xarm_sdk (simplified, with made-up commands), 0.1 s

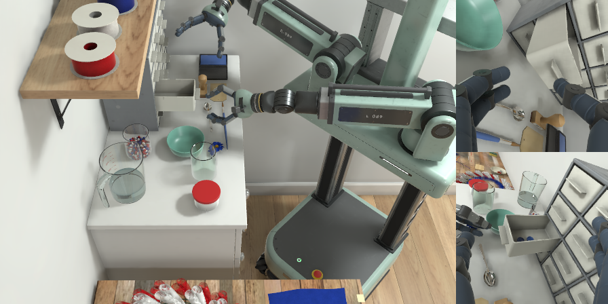R 309 -523 241, 90 29 -32, 40 -84 37, 126, tips 0 -75 146, 12 74 147, -12 74 147. L 386 -392 102, 42 -84 -34, -28 -48 83, 48, tips 0 33 146, 12 -32 147, -12 -32 147. Camera 1140 398 1083, -49 -46 -74, -70 72 1
right.set_servo_cartesian([308.7, -522.9, 241.2, 131.1, -60.5, 70.4])
right.set_gripper_position(850)
right.move_thumb(0.0, -74.9, 145.6)
right.move_index(11.5, 73.6, 146.7)
right.move_middle(-11.5, 73.6, 146.7)
left.set_servo_cartesian([386.1, -391.6, 102.1, 112.5, -25.8, 16.4])
left.set_gripper_position(325)
left.move_thumb(0.0, 33.1, 145.6)
left.move_index(11.5, -32.1, 146.8)
left.move_middle(-11.5, -32.3, 146.8)

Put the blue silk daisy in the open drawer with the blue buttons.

right.set_servo_cartesian([308.5, -522.8, 241.3, 131.1, -60.5, 70.4])
left.set_servo_cartesian([394.7, -377.4, 94.3, 122.4, -34.6, 9.4])
left.set_gripper_position(392)
left.move_thumb(0.0, 39.1, 145.6)
left.move_index(11.5, -38.1, 146.8)
left.move_middle(-11.5, -38.3, 146.8)
